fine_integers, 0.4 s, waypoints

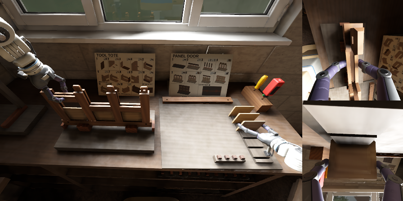R 475 -544 78, 89 -1 -45, 1 100 0, 108, tips 0 -63 147, 0 62 148. L 501 380 284, 17 -9 -98, 98 -3 17, 19, tips 0 17 145, 0 -19 146. Base. Head 0 46. Camera 96 -2 668, 70 0 -72, 0 -100 0
47500,-54425,7758,112,20346,-2,10815,0,-6290,14696,0,6185,14753,50082,37999,28444,21242,20552,920,1936,0,1669,14487,0,-1927,14637,0,0,0,-16,7996

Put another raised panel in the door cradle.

47502,-54438,7767,115,20352,-7,9021,0,-2369,14532,0,633,14108,49936,38114,23025,21122,20394,1332,474,0,-1248,12882,0,2742,11564,4,3,-1,-19,7997
